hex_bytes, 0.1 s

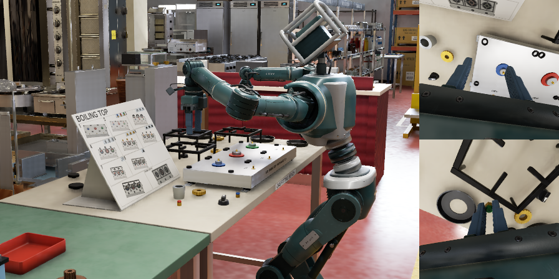R 168 417 2794, 0 100 1, -93 0 -36, 13. L -55 350 2067, 0 100 0, 40 0 92, 60. Base. Camera 1362, 0 18 98, 100 0 0

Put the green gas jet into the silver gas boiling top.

9038A57EC80E80C5E0EA180080080080080080074C800800800
